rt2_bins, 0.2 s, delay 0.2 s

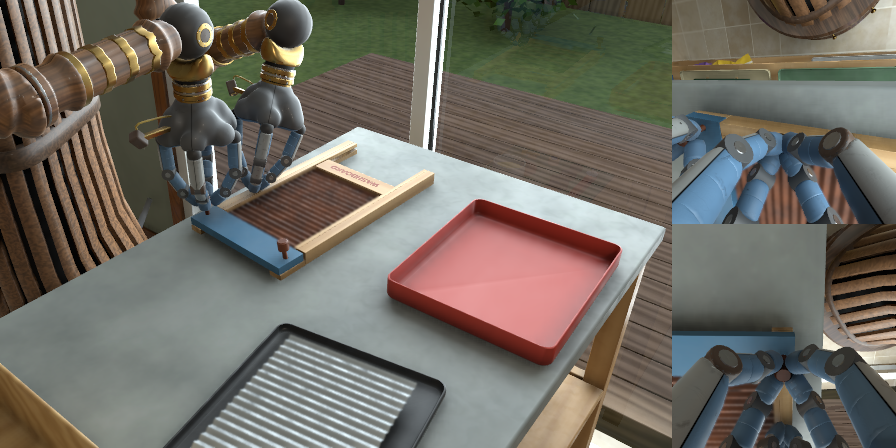R 336 -233 59, 0 -1 -100, -18 98 -1, 11, tips 0 -15 179, 15 1 178, 0 15 178, -16 1 178. L 400 -135 42, -19 -28 -94, -20 95 -24, 1, tips 0 8 177, 8 -2 179, 0 -13 182, -7 -3 178. Base. Camera 688 -1190 638, -11 84 -54, 99 13 0

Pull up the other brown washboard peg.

0 128 128 128 128 128 128 255 128 123 132 134 127 134 128 133 134 122 127 134 128 128 128 128 128 128 255 128 128 128 128 128 128 128 128 128 128 128 128 128 128 128
